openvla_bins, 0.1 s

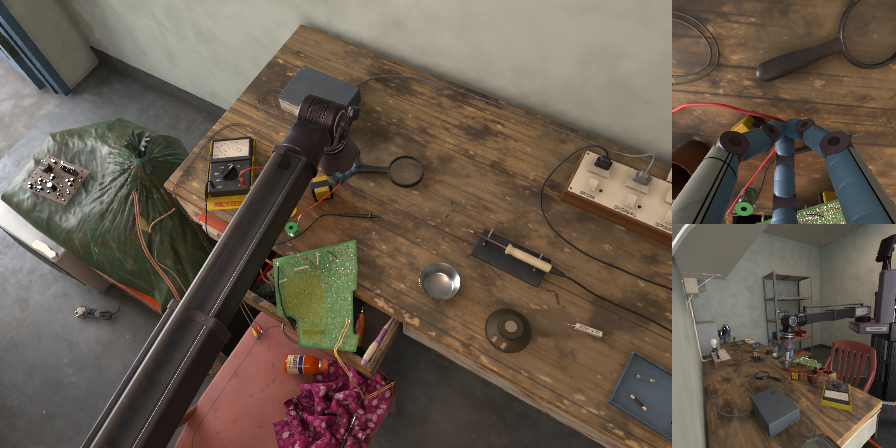R 18 -112 1168, 17 30 94, 55 76 -35, 0, tips 0 -5 148, 6 4 148, -5 4 149. Camera 1059, -10 -46 -88

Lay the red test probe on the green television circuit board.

129 129 130 128 128 128 0 128 128 128 128 128 128 128 128 128
